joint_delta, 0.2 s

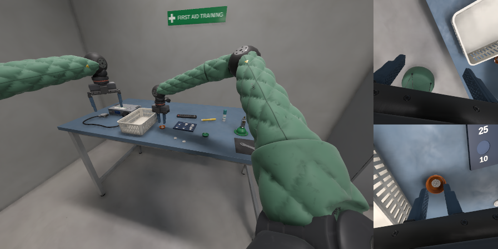R joints -54 141 37 85 122 -68 82, 887 -380 52, 0 0 -100, -82 -57 0, 30. L joints 107 11 -91 68 -76 98 -122, 894 -91 218, 0 0 -100, 0 -100 0, 110. Torso joints 503. Camera 140 -57 441, 72 -52 -46, -58 -81 0

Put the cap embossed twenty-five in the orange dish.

R526501507490515465492527
